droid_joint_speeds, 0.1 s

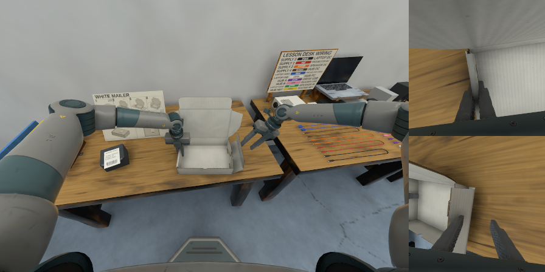R joints 92 48 -119 92 -63 47 -153, 621 -243 95, 0 46 -89, 0 -89 -46, 62. L joints 83 27 -112 90 -97 65 -114, 619 140 18, 0 0 -100, 0 -100 0, 9. Torso joints 773. Base. Head 0 47. Camera 137 -2 697, 68 0 -73, 0 -100 0

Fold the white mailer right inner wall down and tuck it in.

[0.32, -0.61, -0.28, 0.14, -0.49, 0.16, 1.02, 0.52, 0.00, 0.00, 0.00, -0.01, 0.00, 0.00, 0.00, 1.00, 0.000, 0.000, 0.000, 0.00, 0.00, 0.00]
